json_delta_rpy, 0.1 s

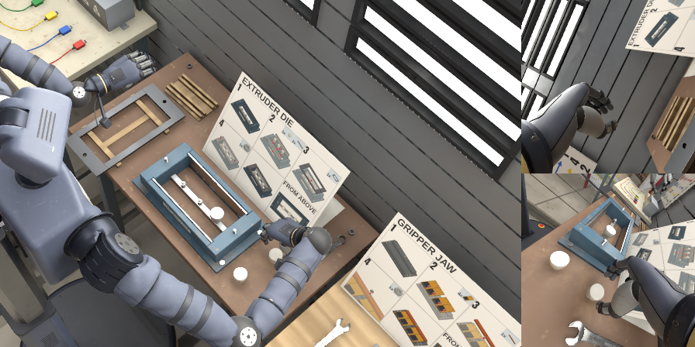R 488 -295 923, 0 -1 -100, -3 100 -1, 52, tips 15 13 124, 24 80 125, 7 80 125, -10 40 66, -22 39 59. L 518 317 1053, 79 21 -57, -60 43 -67, 20, tips 15 -29 124, 21 -64 125, 4 -64 125, -12 -65 121, -28 -66 109. Base. Camera -118 -780 2677, 36 34 -87, 76 -65 6

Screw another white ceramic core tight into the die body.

{"right": {"position": {"x": -0.7, "y": -0.2, "z": -9.0}}}
